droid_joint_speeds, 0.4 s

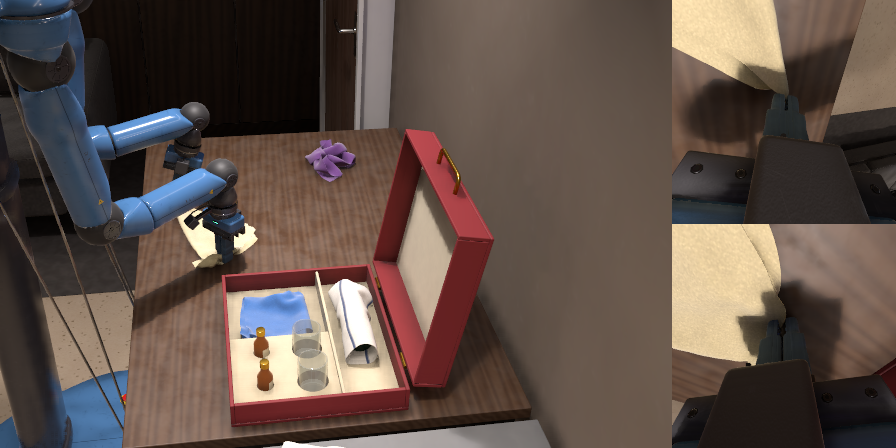R joints -37 4 90 2 -94 -5, 378 20 17, -2 2 -100, 68 -74 -3, 6. L joints 17 -15 112 -6 -113 -116, 263 295 46, -29 1 -96, -95 12 29, 1. Torso joints 753. Base. Camera 359 -1693 1172, 14 84 -53, 99 -16 1

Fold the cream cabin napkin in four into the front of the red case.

[-0.02, 0.01, -0.01, 0.00, 0.00, 0.02, 0.98, 0.00, 0.00, 0.00, 0.00, 0.00, 0.00, 1.00, 0.000, 0.000, 0.000, 0.000]
